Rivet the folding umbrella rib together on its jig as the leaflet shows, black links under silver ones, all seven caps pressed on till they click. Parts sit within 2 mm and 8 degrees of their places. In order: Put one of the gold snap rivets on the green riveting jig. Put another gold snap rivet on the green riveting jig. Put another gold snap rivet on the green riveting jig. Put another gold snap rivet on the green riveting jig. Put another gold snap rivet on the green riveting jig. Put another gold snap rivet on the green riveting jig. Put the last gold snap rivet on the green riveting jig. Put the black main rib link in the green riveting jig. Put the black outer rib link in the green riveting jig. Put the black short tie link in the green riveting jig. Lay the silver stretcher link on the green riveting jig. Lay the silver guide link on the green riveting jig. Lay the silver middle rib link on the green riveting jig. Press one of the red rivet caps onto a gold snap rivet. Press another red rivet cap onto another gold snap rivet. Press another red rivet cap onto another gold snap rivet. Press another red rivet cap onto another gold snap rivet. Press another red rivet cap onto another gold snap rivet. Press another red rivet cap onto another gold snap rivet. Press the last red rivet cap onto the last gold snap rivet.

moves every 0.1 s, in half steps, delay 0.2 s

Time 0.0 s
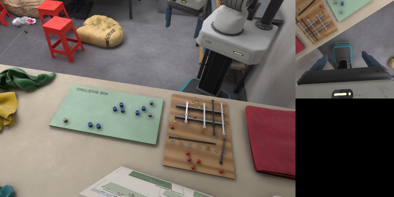C551 R535598410501600500419500558110e594491463

hold
B504500495
B513500482
B524499462
R494502497 B533499444
R497502500 B539498432
B539497425
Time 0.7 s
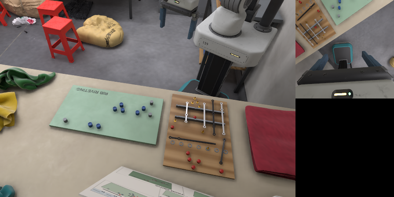C551 R525598408501600500422501563110e586491457

R499500501 B535497427
B526496439
B515495461
R503498500
R506498500
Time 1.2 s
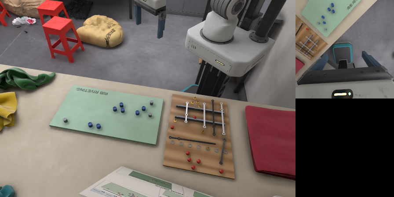C551 R503598412501600500435501576110e573491449

hold
hold
hold
hold
R512500490500494500500 B500500500
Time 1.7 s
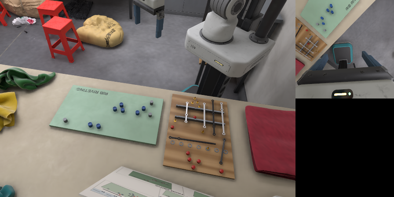C551 R503598412501600500435501576110e573491449

R525502476500488500500
R540506463500484500500
R552510450500480500500
R566514438500476500500
R577516432500474500500
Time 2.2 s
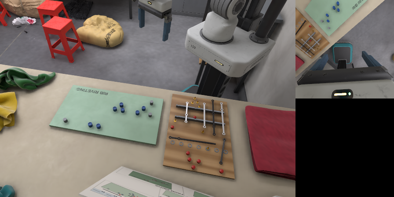C551 R513600403500600500425500566110e576490449

R578518428500476500500
R578518428499476499500
R578518428499476499500
R578520428499476499500
R578520428499476499500
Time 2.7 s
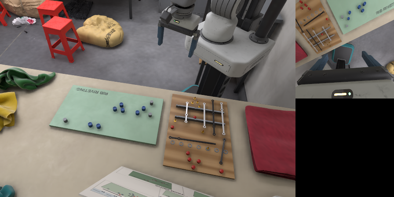C551 R532604385500600501413499549110e578491444

R576520426499476499500
R572518431499476499500
R566516438499476499500
R553514451499478499500
R541510462499482499500
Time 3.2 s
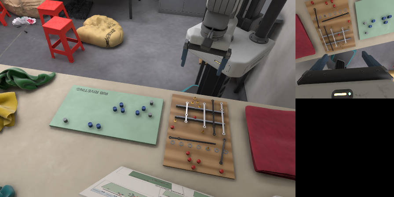C551 R552609367500600501404500529110e579493434

R525506476499488499500
R512502487499492499500
R504500496
R501500499
hold
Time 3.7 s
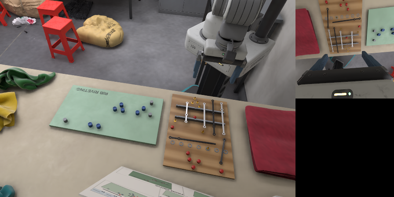C551 R558611361500600500402500518110e579494429

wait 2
R499506486500500500460
R500516470500500500460
R500534459501500501460
R500552453499500501460
R500570450499500501460
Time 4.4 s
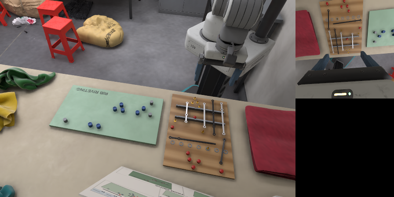C551 R558613357500600500402500519093e578496423

R500584450500500500460
R500590453500500500460
R500590459499500499460
R500588465497500500461
R500584470
